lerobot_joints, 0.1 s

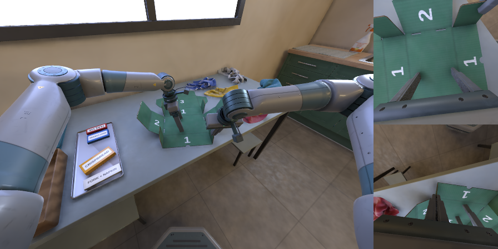R joints 98 38 -97 132 -112 83 -89, 546 -130 69, 42 5 -90, -10 99 1, 2. L joints 98 22 -106 85 -76 65 -25, 670 35 17, 2 -24 -97, -99 -10 0, 100. Torso joints 575. Base. Head 0 43. Camera 134 0 506, 73 0 -68, 0 -100 0
{"right_j1.pos": 97.6, "right_j2.pos": 38.4, "right_j3.pos": -96.6, "right_j4.pos": 132.4, "right_j5.pos": -112.4, "right_j6.pos": 83.5, "right_j7.pos": -89.5, "right_grip.pos": 2, "left_j1.pos": 97.8, "left_j2.pos": 22.0, "left_j3.pos": -106.1, "left_j4.pos": 85.3, "left_j5.pos": -75.7, "left_j6.pos": 64.7, "left_j7.pos": -24.7, "left_grip.pos": 78, "t1.pos": 574.7, "forward.pos": 0.0, "left.pos": 0.0, "turn_left.pos": 0.0, "pan.pos": 0.0, "tilt.pos": 42.9}

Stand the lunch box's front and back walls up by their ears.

{"right_j1.pos": 99.1, "right_j2.pos": 37.2, "right_j3.pos": -95.6, "right_j4.pos": 125.6, "right_j5.pos": -104.2, "right_j6.pos": 83.6, "right_j7.pos": -96.1, "right_grip.pos": 1, "left_j1.pos": 96.7, "left_j2.pos": 21.9, "left_j3.pos": -106.7, "left_j4.pos": 85.1, "left_j5.pos": -76.5, "left_j6.pos": 63.8, "left_j7.pos": -24.8, "left_grip.pos": 78, "t1.pos": 573.8, "forward.pos": -0.1, "left.pos": 0.0, "turn_left.pos": 0.0, "pan.pos": 0.0, "tilt.pos": 42.9}
